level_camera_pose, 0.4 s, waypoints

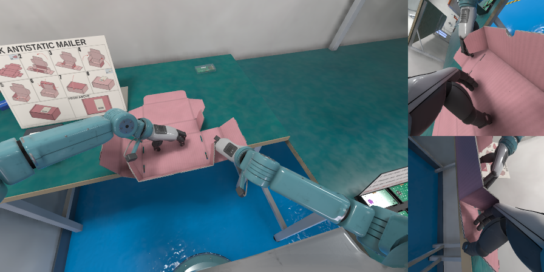R 86 533 359, 19 82 54, -79 -20 58, 47, tips 18 18 124, 20 84 125, 4 76 124. L -127 530 376, -4 98 21, -95 3 -32, 71, tips 14 -3 124, 21 -89 126, 4 -89 125. Base. Head -14 52. Camera 548, 0 78 62, 100 0 0
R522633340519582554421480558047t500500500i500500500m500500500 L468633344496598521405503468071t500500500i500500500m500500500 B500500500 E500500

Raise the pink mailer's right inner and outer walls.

R521633341539580545422502563031t499510499i501490499 L468636344495598520405502468069t501498500
